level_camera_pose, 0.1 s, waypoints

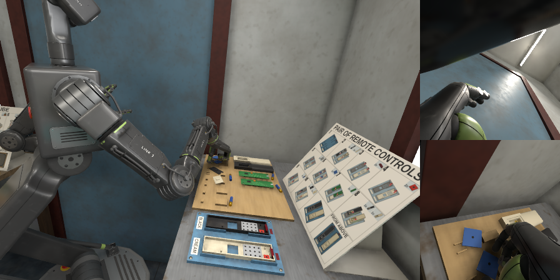R 68 426 902, -3 100 5, 85 0 53, 24, tips 16 19 107, 17 74 107, 6 43 74, -10 40 66, -21 39 60. L -366 172 928, 82 -49 29, 50 86 6, 96, tips 15 12 123, 21 -106 124, 4 -106 125, -13 -107 122, -28 -104 102. Base. Camera 435, 3 33 94, 100 -8 0
R517607475497600505585500553024t500500500i500500500m500500500r500500500l500500500 L408543482582451529550586506096t500500500i500500500m500500500r500500500l500500500 B500500500

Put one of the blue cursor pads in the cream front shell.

R517607475497600505585500552023m499500500l500499500 L408543482582452530549587505096 B500500501
